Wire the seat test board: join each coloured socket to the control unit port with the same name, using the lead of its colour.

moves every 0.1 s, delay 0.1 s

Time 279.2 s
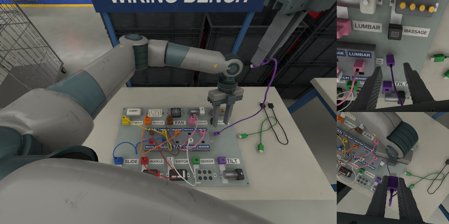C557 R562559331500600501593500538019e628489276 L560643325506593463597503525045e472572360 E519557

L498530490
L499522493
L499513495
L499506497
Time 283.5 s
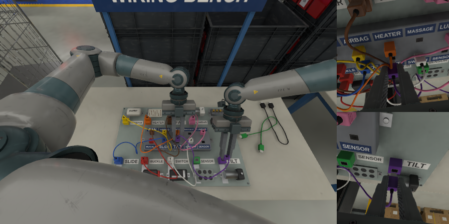C558 R561646290500580440600500500019e625543305 L511644309501585447600500500019e428581360 E519557

hold
hold
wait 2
R500503498501500500500 L500503498
R501507498502500500500 L500506498499500500500
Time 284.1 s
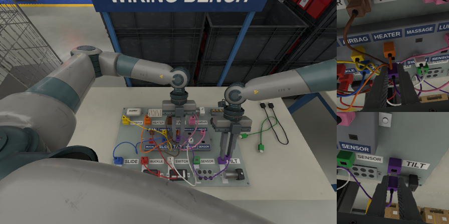C558 R561645290500580440600500500019e625542305 L512644309501585447600500500019e428581360 E519557

R501509498 L500508498
R501509499 L500509498
R500508499 L500508499
R500507499 L499507499
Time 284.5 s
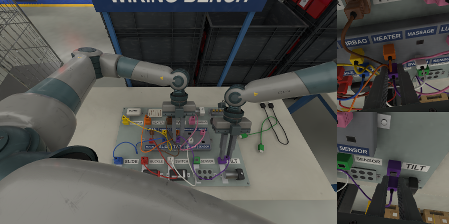C557 R561648290500581441600500501019e625544304 L512646309500584446600500500019e428583359 E519557

L499506498
R500504499
L500505498
hold
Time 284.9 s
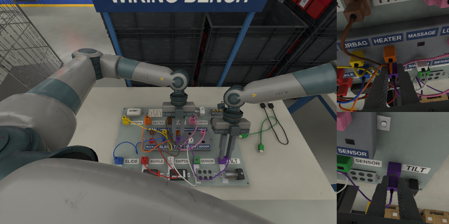C557 R561649290500581441600500500019e625545305 L512647310501584446600499500019e428583359 E519557

hold
hold
R500505499 L500505498
R500508499e502512499 L500508498
R500511499e504518498 L500512498
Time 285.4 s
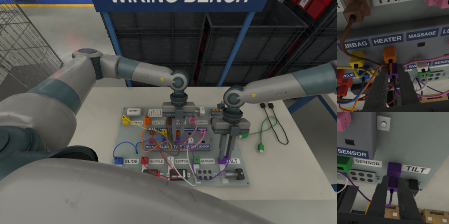C557 R561649290500581441600500500019e625545305 L512648310500584446600500500019e428583359 E519557

R500514499e506522496 L500515498e500508497
R501514499e505519496 L500515498e502507498
R501509499 L500511498
R500504499 L500504498
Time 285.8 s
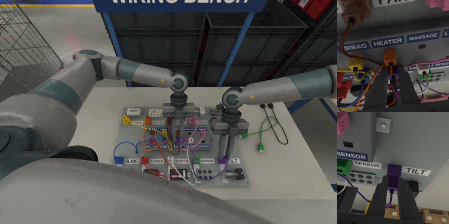C557 R561651291501580440600500501019e626550305 L512649310500584445600500500019e429585359 E519557

R501498499 L500499498
R500497499 L500498498
hold
hold
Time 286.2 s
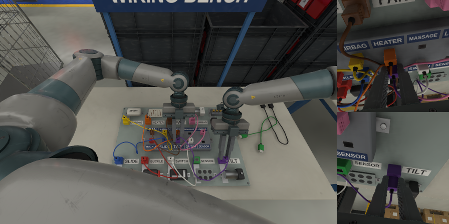C557 R561651290500581441600500501019e627550304 L512649310500584445600500500019e428584359 E519557

hold
R500497499500500499514 L500498498500500500514
hold
R500499499500500500500
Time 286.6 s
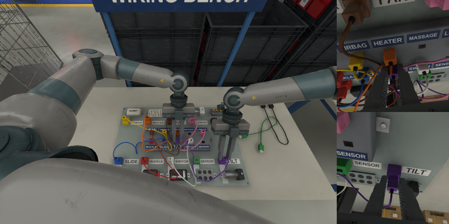C558 R561651290500581442600500500024e627549303 L512649309500584446600500500019e428584359 E519557

R500500499
R500494501 L499495501
R500483505 L499484504
R500471509502497500500 L497467510501499500500
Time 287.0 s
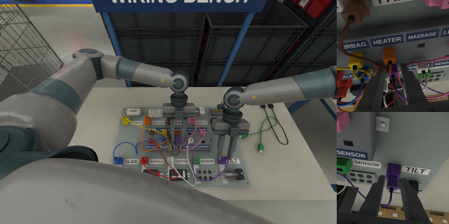C557 R561651290500581442600500500033e627549303 L512649309500584446600500500033e428584359 E519557

R500462512504493500500 L494449515502497500500
R500459511507487500503 L488437517503494500500
R499460510510482501500 L479432516504491500500
R500462506511479501500 L472434514504490500500
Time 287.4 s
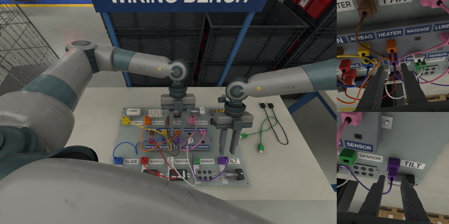C558 R561640294503583445600500506034e627541303 L510636313502585448600500503033e425575361 E519557

R500463504512477502500 L470440511504490501500
R501464503512477503500 L472450508504492501500
R502465502512476504500e500465491 L478461506503494501500
R504466501511477505500e504467487 L485473504502496501500
